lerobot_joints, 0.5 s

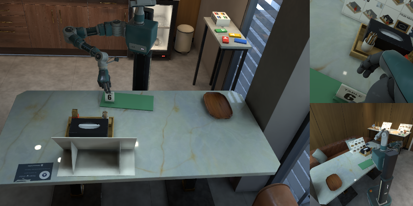R joints 83 57 -96 129 49 -53 74, 461 -54 896, -6 25 -97, 96 27 1, 54, tips 15 12 124, 23 81 126, 7 81 125, -10 40 66, -22 39 60. Torso joints 653. Base. Camera 1864 602 2065, -75 -17 -64, -30 95 9
{"j1.pos": 82.5, "j2.pos": 56.9, "j3.pos": -96.4, "j4.pos": 128.6, "j5.pos": 48.9, "j6.pos": -53.2, "j7.pos": 73.7, "grip.pos": 56, "thumb_x.pos": 14.8, "thumb_y.pos": 12.3, "thumb_z.pos": 124.5, "index_x.pos": 23.4, "index_y.pos": 81.2, "index_z.pos": 125.7, "middle_x.pos": 6.6, "middle_y.pos": 80.8, "middle_z.pos": 125.3, "ring_x.pos": -10.1, "ring_y.pos": 40.0, "ring_z.pos": 65.6, "little_x.pos": -21.6, "little_y.pos": 39.3, "little_z.pos": 59.6, "t1.pos": 653.0, "forward.pos": 0.0, "left.pos": 0.0, "turn_left.pos": 0.0}

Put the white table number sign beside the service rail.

{"j1.pos": 78.7, "j2.pos": 56.1, "j3.pos": -97.4, "j4.pos": 126.8, "j5.pos": 45.0, "j6.pos": -51.6, "j7.pos": 74.5, "grip.pos": 30, "thumb_x.pos": 14.9, "thumb_y.pos": 25.6, "thumb_z.pos": 124.5, "index_x.pos": 23.4, "index_y.pos": 68.2, "index_z.pos": 125.7, "middle_x.pos": 6.6, "middle_y.pos": 67.3, "middle_z.pos": 125.3, "ring_x.pos": -10.2, "ring_y.pos": 40.1, "ring_z.pos": 65.8, "little_x.pos": -21.0, "little_y.pos": 39.5, "little_z.pos": 58.7, "t1.pos": 653.0, "forward.pos": 0.0, "left.pos": 0.0, "turn_left.pos": 0.0}
